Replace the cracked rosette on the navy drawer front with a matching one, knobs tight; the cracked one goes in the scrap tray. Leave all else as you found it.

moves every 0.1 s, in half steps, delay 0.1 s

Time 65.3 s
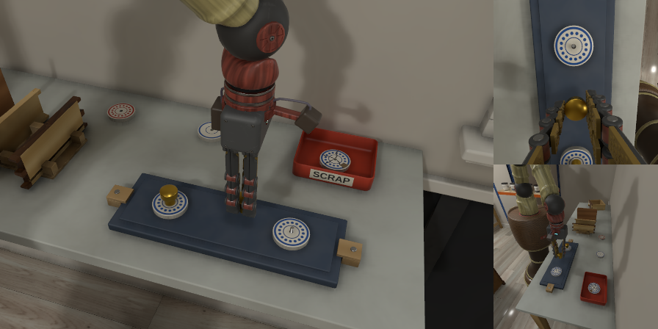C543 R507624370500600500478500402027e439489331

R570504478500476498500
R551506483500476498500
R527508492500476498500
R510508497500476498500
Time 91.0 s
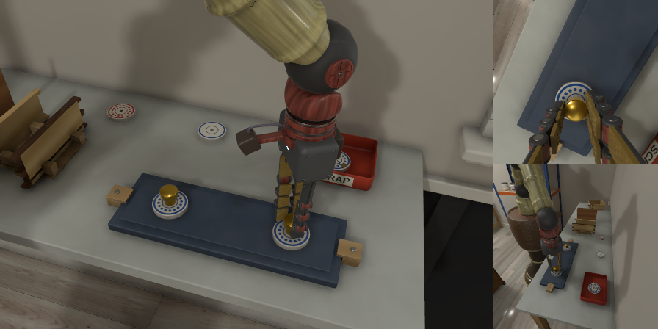C543 R522631365500600500486500599027e447497330

R498498500498618500500
R498498500498618500500
R498496500498616500500
R498496500498616500500
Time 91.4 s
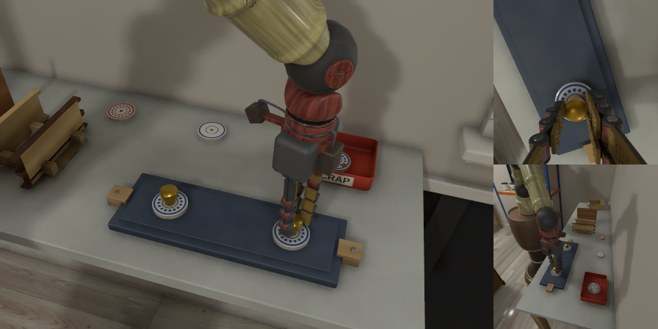C543 R522631366500600500564500577027e447497330

R498496500498618500500
R498496498498618500500
R498496498498618500500
R498498498498618500500
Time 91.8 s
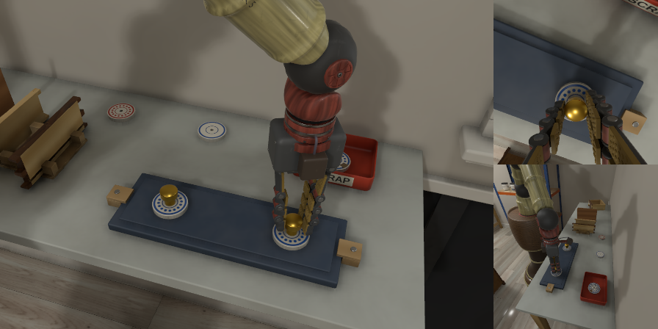C543 R522631366500600500600500505027e447497330

R498496498498618500500
R498496498500610500515
R498496498500574500500
R498496498498534500500
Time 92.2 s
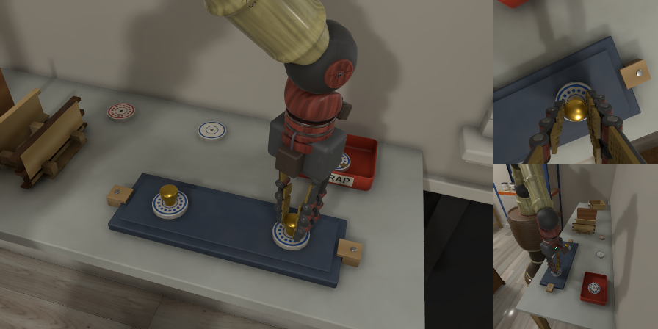C543 R522631366500600500572500431027e447497330

hold
R498498500500502500500
hold
hold
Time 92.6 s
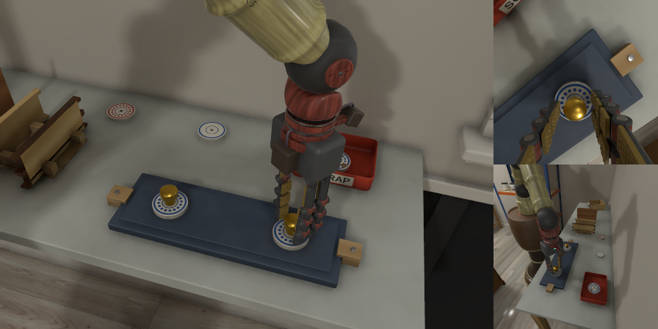C543 R522631365500600500561500420042e447497330

hold
hold
R496496499500456500500
R496496499500412500500
R498496500500390500500
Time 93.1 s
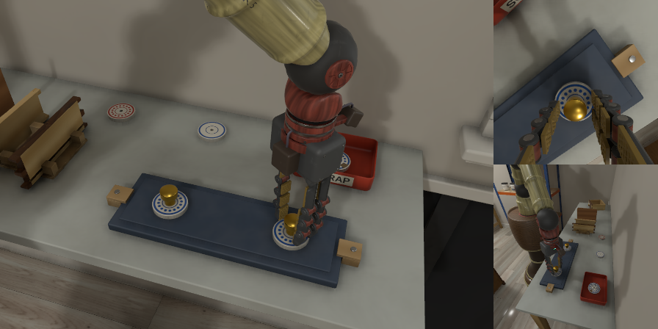C543 R522631365500600500568500427042e447497330

R498496500500390500500
R498496500500390500500
R498496500500390500500
R498496500500390500500
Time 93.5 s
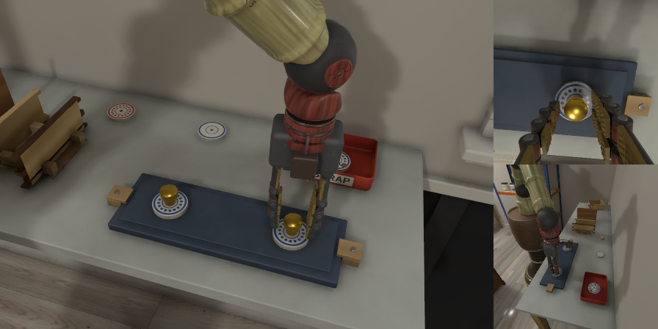C543 R522631366500600500600500496042e447497330

R498496500502388500500
R498496500502388502500
R498498498500390500500
R498498498500390500500
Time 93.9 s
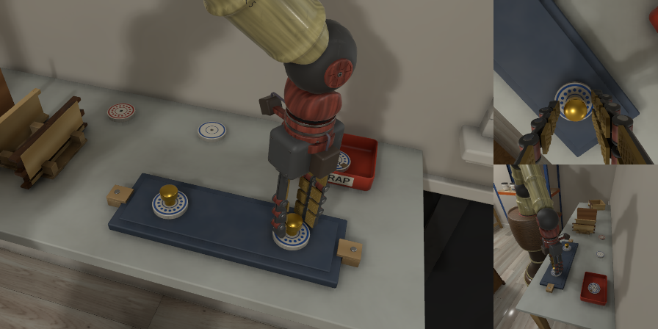C543 R522631366500600500573500568042e447497330

R496496499500390500500
R496496499500390500500
R498496500500388500500
R498496500500388500500
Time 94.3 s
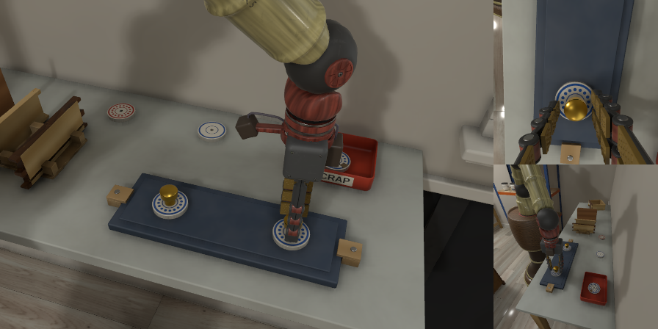C543 R522631366500600500495500600042e447497330

R498496500500390500460
R498498500500390500460
R498498500500396500460
R498496500500432500500
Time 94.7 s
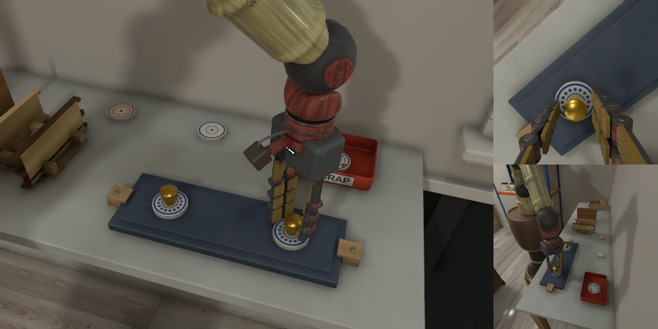C543 R522631366500600500426500567042e447497330

R498496500500474500460
R498496498500496500500
hold
hold
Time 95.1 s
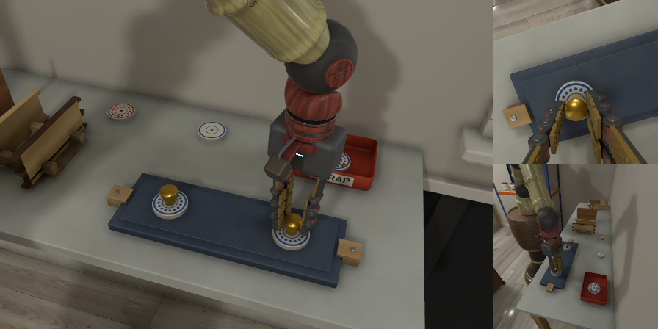C543 R522631366500600500413500550028e447497330

hold
hold
hold
R496496499500542500500
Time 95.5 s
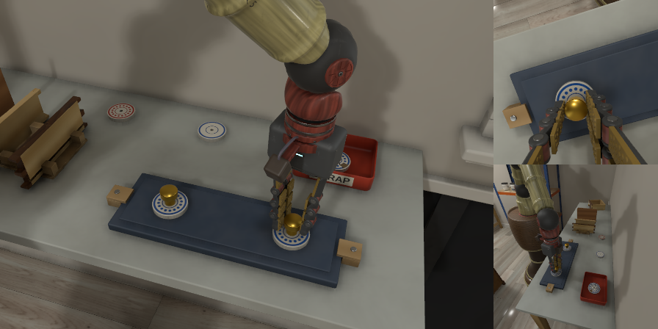C543 R522631366500600500413500550027e447497330

R496496499500584500500
R496496499500606500500
R496496499500608500500
R496496499500608500500
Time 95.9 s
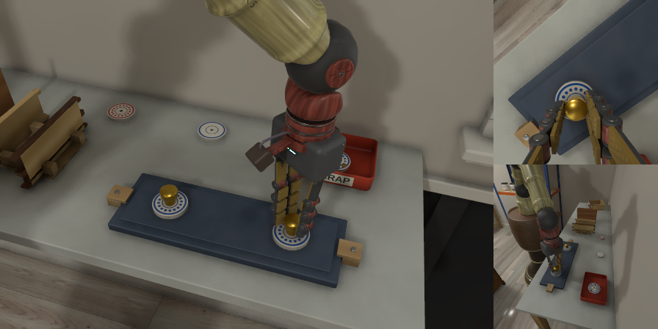C543 R522631366500600500454500589027e447497330

R496496499500608500500
R496496499500606500500
R496496499498606500500
R496496499498608500500
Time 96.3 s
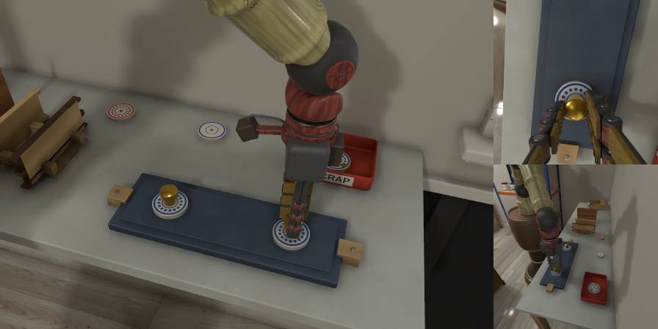C543 R522631365500600500527500596027e447497330

R496496499498608500500
R498496500498606500500
R498496500498604500500
R498496500500596500500
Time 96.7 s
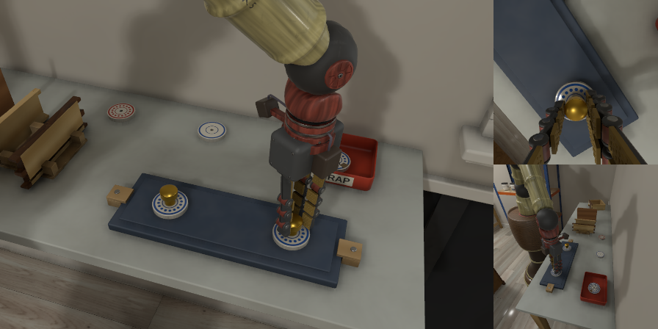C543 R522631366500600500585500552028e447497330

R498496500500584500500
R498496498500568500500
R498496500500552500500
R498496500500530500500
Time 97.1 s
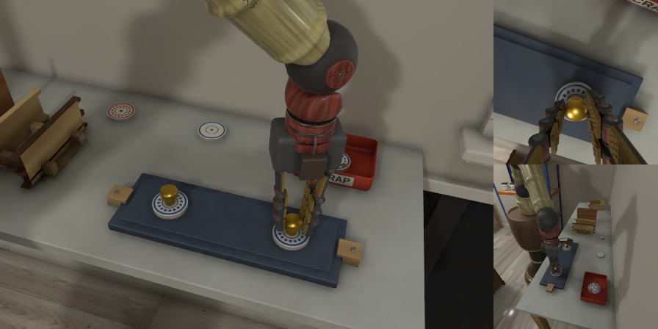C543 R522631366500600500600500506028e447498330

hold
hold
R498496500500504500533
hold
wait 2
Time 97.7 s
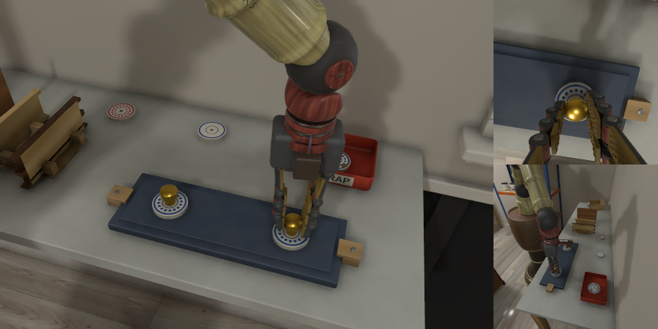C543 R522631366500600500600500493027e447498330

hold
hold
hold
Re513494508
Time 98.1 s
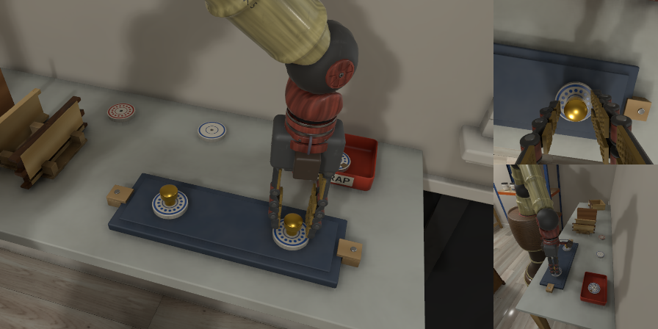C543 R522631366500600500600500492045e447498330

hold
hold
R498494498500500500540
R496480497500500500540
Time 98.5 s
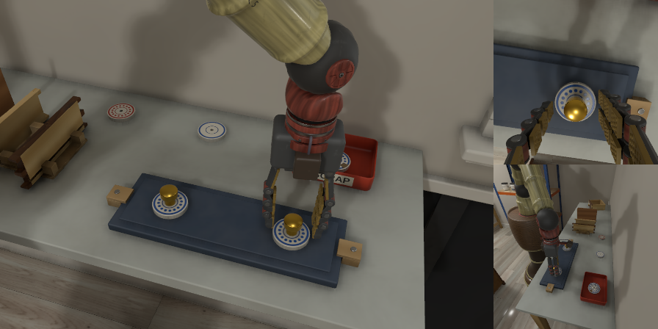C543 R522631366500600500600500492060e448497331

R496460499500500498540
R498434500500500498540
R497416495500500500540
R494406485500500500540
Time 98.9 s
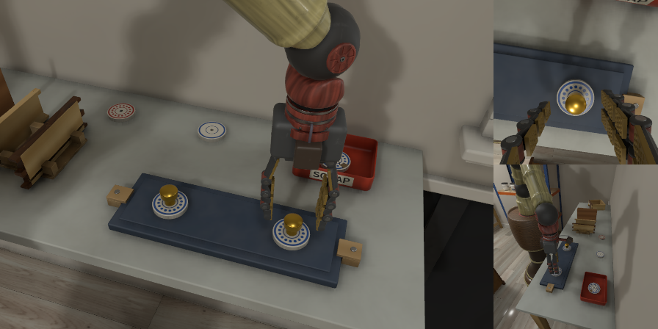C543 R522625366500600500600500492071e445493329

R491406477498500500540
R489420466498500502540
R488438460500500502535
R488456460
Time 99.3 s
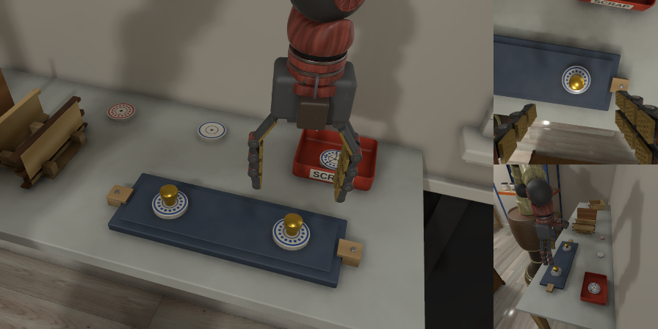C543 R520605360500600500600500492110e436483323

R490466468
R492480483
hold
hold
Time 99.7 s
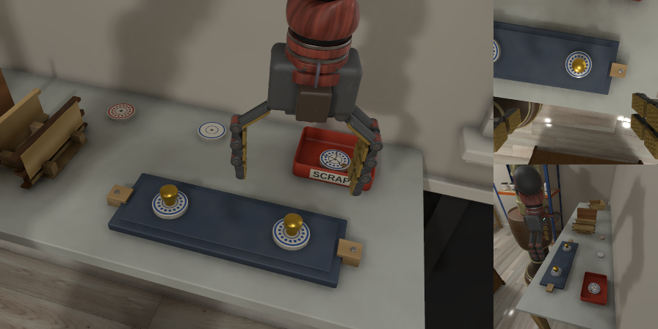C543 R519600355500600501600500492132e434480320

hold
hold
hold
hold
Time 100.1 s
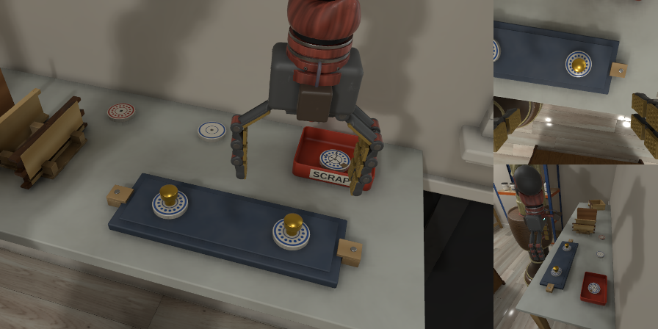C543 R519600355500600500600500492132e434480320

hold
hold
hold
hold
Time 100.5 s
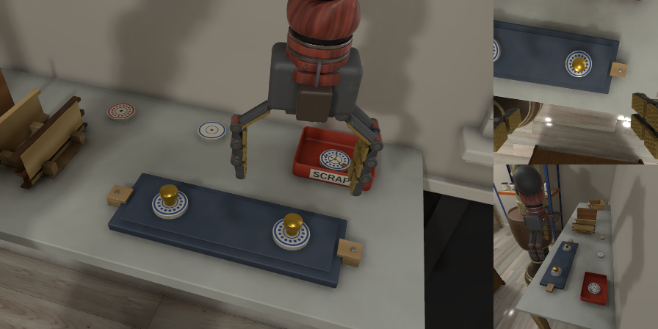C543 R519600355500600500600500492132e434480320

hold
hold
hold
hold
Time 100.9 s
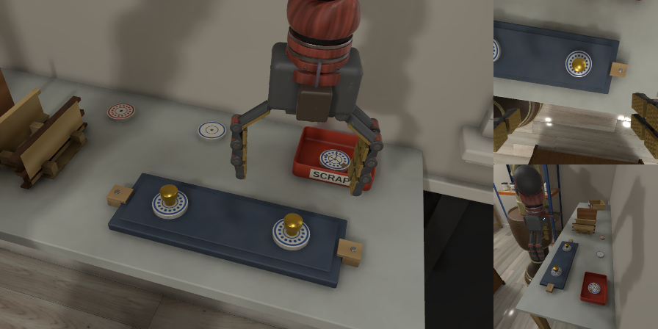C543 R519600355500600500600500492132e434480320

done
